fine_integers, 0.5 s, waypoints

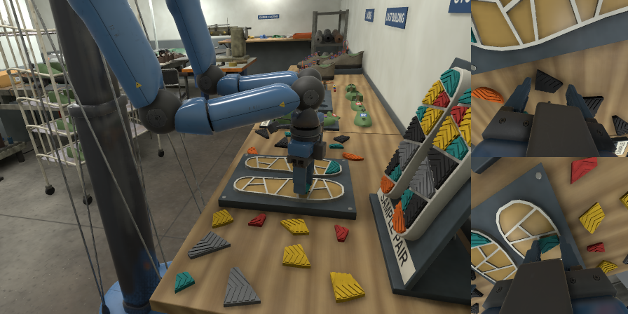R 496 -99 49, 0 0 -100, -28 -96 0, 40. L 487 200 20, 0 0 -100, -92 39 0, 72. Base. Camera 525 -781 432, -25 88 -41, 97 26 -5
49616,-9940,4913,31103,-4374,28,3978,48713,19959,1964,-17334,26182,-14,7185,0,0,0

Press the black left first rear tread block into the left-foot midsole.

49568,-9942,4551,31099,-4390,8,2800,48648,19952,1390,-17342,26172,-8,7185,16,21,2
